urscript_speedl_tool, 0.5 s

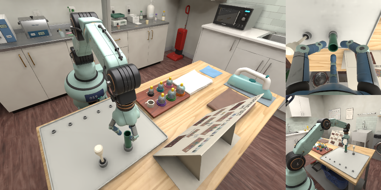R -44 460 313, 0 100 1, 99 0 12, 43, tips 0 -30 146, 26 15 146, -26 15 146. Base. Camera 588, 2 65 76, 100 -4 0

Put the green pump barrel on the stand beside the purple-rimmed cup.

speedl(in_tool([-0.001, -0.001, 0.031, 0.00, 0.00, 0.00]), a=5)
rq_move(181)
set_thumb([0.000, 0.005, 0.000])
set_index([-0.006, -0.003, 0.000])
set_middle([0.004, -0.002, 0.000])
set_base([0.000, 0.000, 0.000])
